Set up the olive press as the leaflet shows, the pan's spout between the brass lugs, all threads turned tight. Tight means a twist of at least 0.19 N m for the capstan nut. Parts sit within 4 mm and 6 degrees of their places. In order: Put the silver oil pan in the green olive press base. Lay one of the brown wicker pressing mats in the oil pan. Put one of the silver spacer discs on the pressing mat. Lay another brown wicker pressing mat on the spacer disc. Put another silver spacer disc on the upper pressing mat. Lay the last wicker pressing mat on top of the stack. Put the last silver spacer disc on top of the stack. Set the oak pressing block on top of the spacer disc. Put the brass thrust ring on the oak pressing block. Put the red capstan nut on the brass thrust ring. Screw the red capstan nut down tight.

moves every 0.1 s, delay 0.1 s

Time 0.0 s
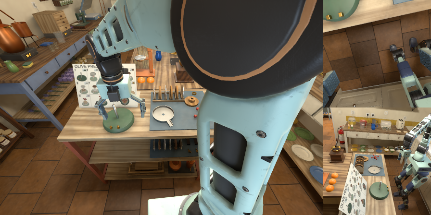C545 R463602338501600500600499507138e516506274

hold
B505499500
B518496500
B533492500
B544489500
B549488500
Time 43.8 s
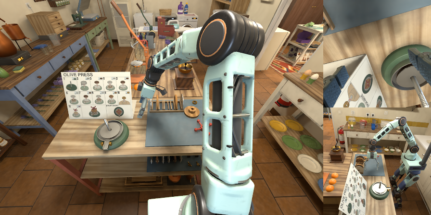C545 R475632382469595499501499400110e532523314

R540498531501500481500
R540498531501500481500
R540498531501499480500
R540497532501499480500
R539497531501500481500
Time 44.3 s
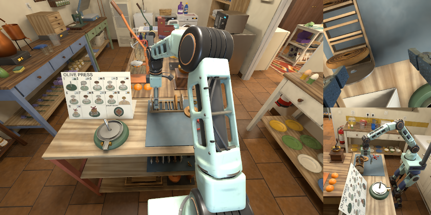C545 R497629398504600499502499400110e524530321

R540498531502500481500
R540498530502499480500
R537500526501499481500e488527518
R532506520501500482500
R526510512501500485500
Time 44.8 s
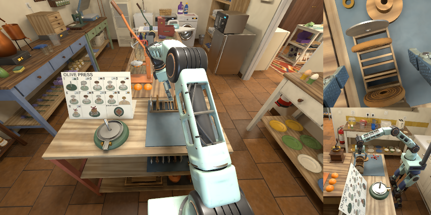C545 R518628413537593499501499400110e517542330

R517511505501499488500
R510508501501499492500
R504505500
R501502500
hold
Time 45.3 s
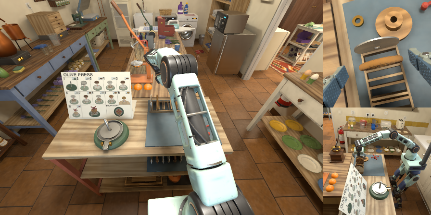C545 R525632415550586500502499400110e512549333

hold
R500510499500500501512
R501522498
R501531499
R500532499
R500528499
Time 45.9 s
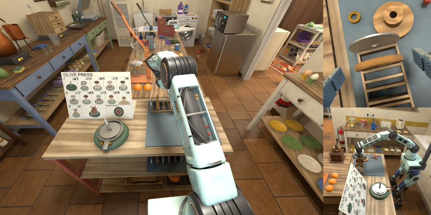C545 R525640415550587500502499400122e512551335

R500521500501500500500
R500511500
R500503500
hold
hold
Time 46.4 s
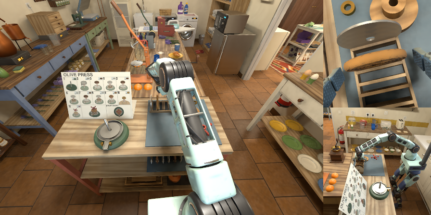C545 R525649415550587501502500400122e511555336

R500500500500500500467
hold
hold
hold
hold
hold
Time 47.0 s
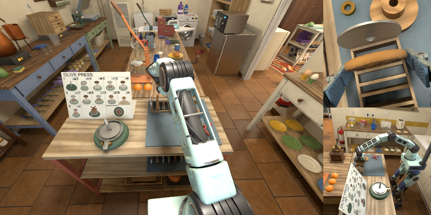C545 R525649415550587501502500400100e511554336

R500498500
R500487500500500501500
R500474500500500502500
R499461500500500507500
R499453501499501512500
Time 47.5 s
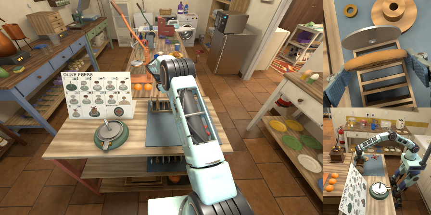C545 R525644414549587501502500400099e512551335

R499451500499501516500e529476490
R496455498499500518500e531477489
R484467489499500519500
R469481481499500520500
R458493474499500519500
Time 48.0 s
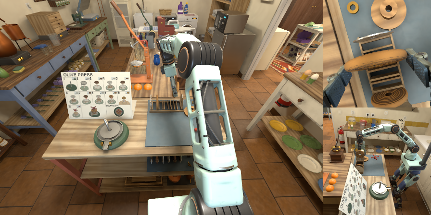C545 R522621413521598501501500400099e525538328

R454498470499501518500
R452500468499501519500
R452500469499500519500
R452500469499500519500
R452500469499500519500
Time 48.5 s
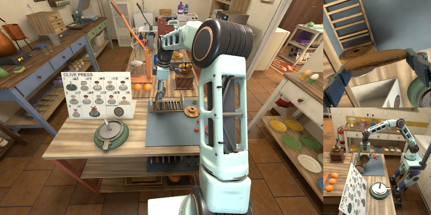C545 R497620397487599501501501400099e531525317

R452500469499500519500e514491488
R452500469499500519500
R453500469498500519500
R453500470499500519500
R453500470499500519500
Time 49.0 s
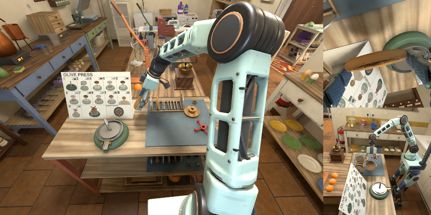C545 R470620381454589500501500400099e537520310

R453500469499500519500
R452500469499500519500
R453501470499500519500
R455503473499500519500e529529527
R458505478499501518500e531540534
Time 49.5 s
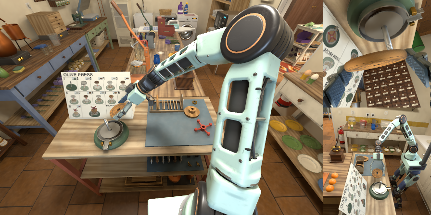C545 R444620365427568499501500400099e545523312

R468506487499501514500e525542533
R477508495499500510500e517539528
R488505499e510525517
R496502500500500502500e504511507
Re501502501
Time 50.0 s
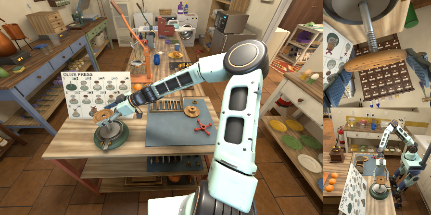C545 R428623358413550499501499400099e555541326

hold
R500501500
R500505499
R500510498
R500512499
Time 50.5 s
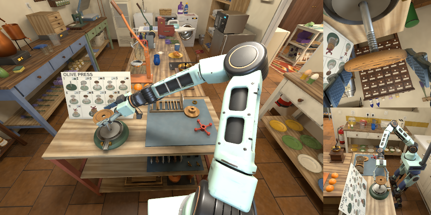C545 R428624359413550499501500400099e556542327

R501511500
R501512500
R500515499
R500522500
R500529500
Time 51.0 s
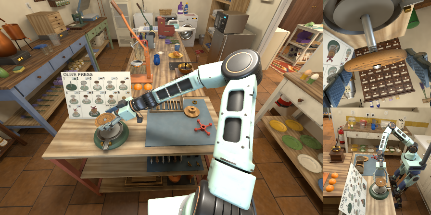C545 R428631358413550499501500400099e557548331

R500533500
R500533500
R500526500
R501519500
R501509500
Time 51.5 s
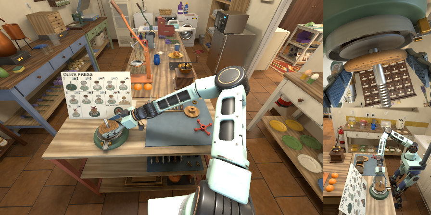C545 R428647358413549499501500400099e559564337

R500503500
hold
hold
R500500500500500500500
hold
hold
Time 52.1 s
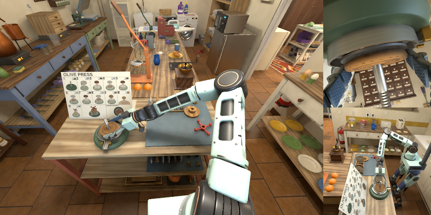C545 R428649358413549499501500400099e560566338

hold
R500500500500500500510
R500500500500500500505
hold
hold
R502497500500500499500
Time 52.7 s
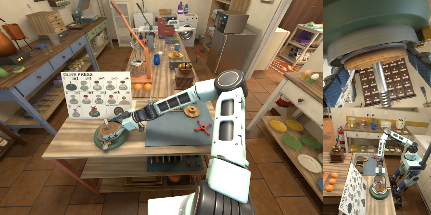C545 R429649358413549499501500400104e560566338

R508489500499500497500
R516480500499500494500
R523474500500500490500
R528475502500499485500
R532480507500499482500
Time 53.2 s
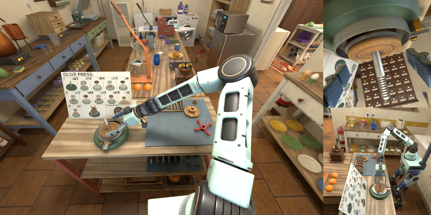C545 R435641358418557500500500400105e556548331

R536484515500500482500
R540490523500500482500
R544495529501499481500
R545497531501499480500e477489488
R546497531500500480500
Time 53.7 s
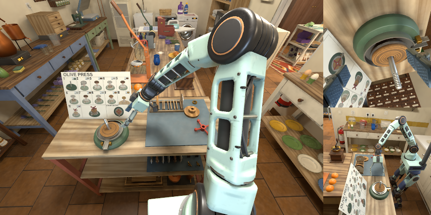C545 R456634367440580499501499400105e537522312

R547497532500500481500
R546497532501499481500
R546498531501500480500
R546498531501500480500
R546498531501500480500
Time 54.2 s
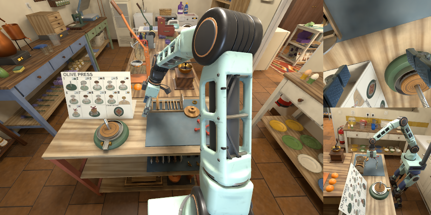C545 R481631383471596499501499400105e528522312

R546498531501500480500
R546498531501499481500
R546498531501499481500
R547498532501500480500e491521520
R546497531501500480500
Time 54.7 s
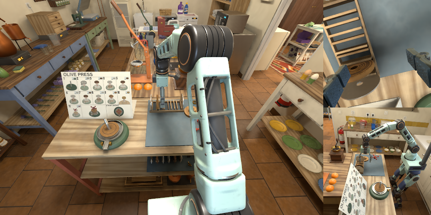C545 R506629399506600499501499400105e522529320

R546497531501500481500
R543499528501499481500
R538505521501499482500
R529510513501500484500
R520511506501500488500
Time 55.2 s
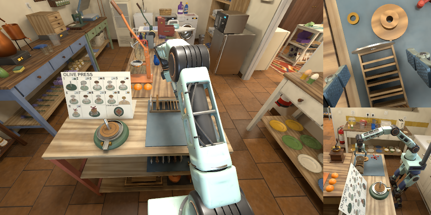C545 R530628413539592499501499400105e517542330

R512510502501499492500
R506505500
R501502500500500498500
hold
hold
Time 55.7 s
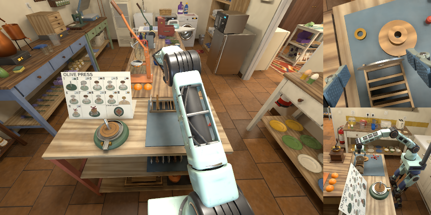C545 R536632415550586500501499400105e514546332

R501510499500500501517
R501521498
R500530498
R499531500501499500500
R500528499
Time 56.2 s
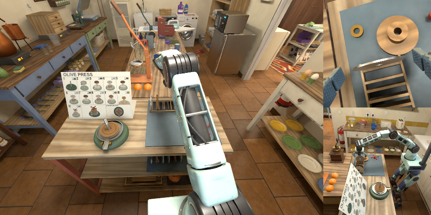C545 R536640415550587500501499400122e514549334

R500520500
R500511500
hold
hold
hold
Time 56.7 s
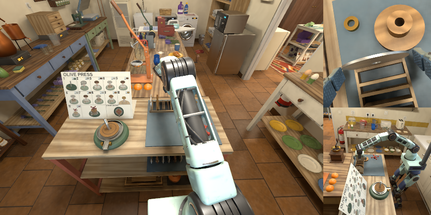C545 R536649415550586501502500400122e513552335

hold
R500500500500500500472
hold
hold
hold
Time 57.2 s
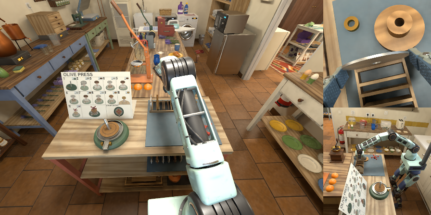C545 R536649415550586501502500400106e513552335

hold
hold
R500494500
R500482500500500501500
R500467500500500504500
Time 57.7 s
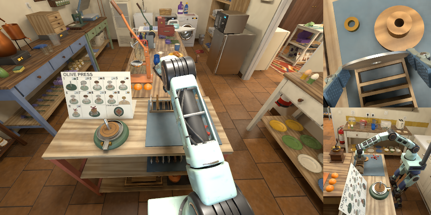C545 R536647414550587501502500400105e513552335

R500455500500501509500
R498451501499501514500
R499451500499500517500
R491460495499500518500
R477473487499500519500e522479486
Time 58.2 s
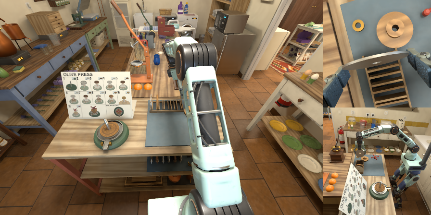C545 R535624414529596501502500400105e522540329

R463486480499500518500e516478483
R456495475499500517500e510479481
R453500472499500516500e507481481
R451501472499500517500
R451500472499501517500
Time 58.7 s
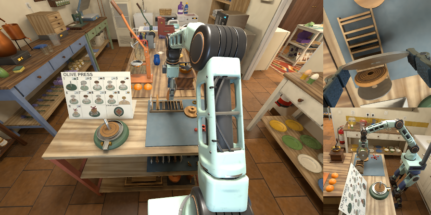C545 R513620402497600500502500400105e530528320

R452500472499501517500
R452500472499500517500
R452500472499500517500
R452500472499500517500
R452501472499500517500
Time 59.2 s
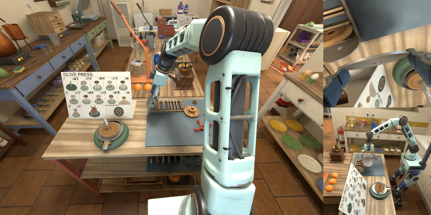C545 R486620388466594500501500400105e532521311

R452501472499500517500
R453500472499500517500
R453500472499499517500
R453500473499499516500e512504505
R452501473499500517500e514507509
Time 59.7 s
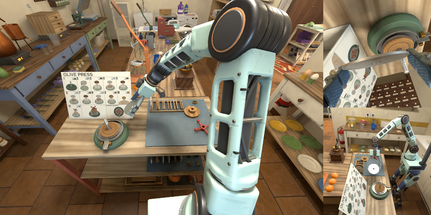C545 R460621373439579499502500400105e535518307

R453501472499500517500e515511513
R454502474499500517500
R456503478499500516500
R463506485499500514500
R472508492499500512500
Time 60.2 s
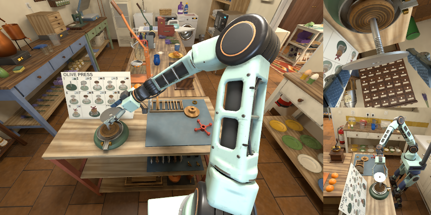C545 R434622360418558498502500400105e544526316

R484507497500500508500
R493503500
R499500500
hold
hold
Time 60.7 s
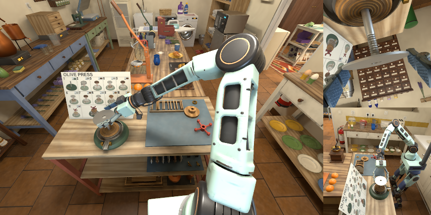C545 R428625359413550498502500400105e549536325

R500500500
hold
R500505499
R500509498
R499511498
R500510499
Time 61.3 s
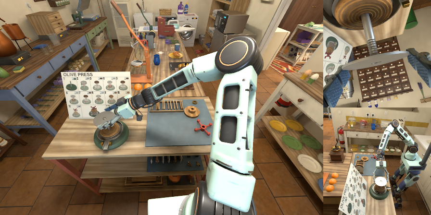C545 R428627358413550498502500400105e550538326

R500510499
R500512500
R500519500
R500525500
R501530499
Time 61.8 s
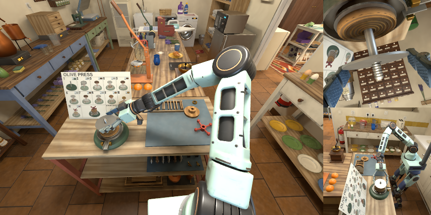C545 R428636358413550498502500400105e551545331

R501531499
R500525499
R500517499
R500508499
R501504499
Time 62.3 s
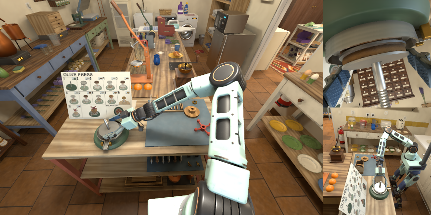C545 R428648358413549499502501400105e554560337

hold
hold
R500500500500500500500
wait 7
R500500500500500500510
R500500500500500500505
hold
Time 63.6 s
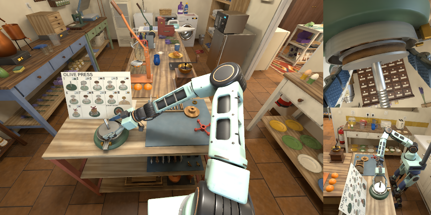C545 R428648358413549499502501400110e555560337

hold
R502498500499500499500
R508491500498500497500
R515483500498500495500
R523477501499500490500
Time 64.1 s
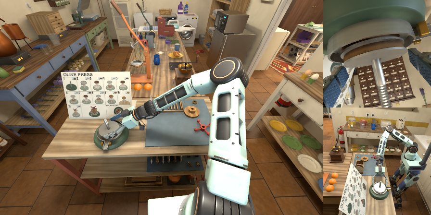C545 R430645358414551498502499400110e553555336

R528476503500500484500
R529479510501500481500
R529485518501499481500
R530490529500499481500
R530494535500499480500
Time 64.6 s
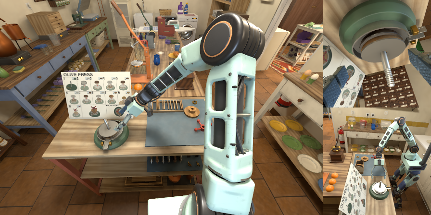C545 R446635364433574498502499400110e535525316

R529497537501499480500
R530497538501500480500
R530497537501500480500
R529497537501500480500
R529498538501499480500
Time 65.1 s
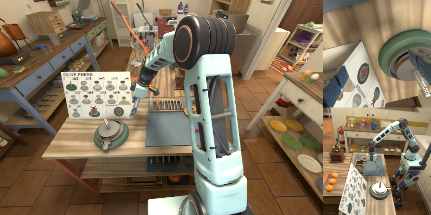C545 R463632383464593497502498400110e520524314

R530498538501499479500
R530498538502500480500
R530498537502500480500
R531497538501499480500
R529499536501499480500
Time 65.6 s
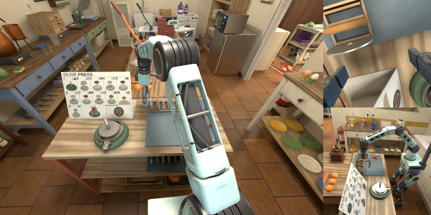C545 R480629403500600498502498400110e508536323

R528504528501499481500
R525509519501499483500
R520512510502500486500
R513512504501500490500
R507506500
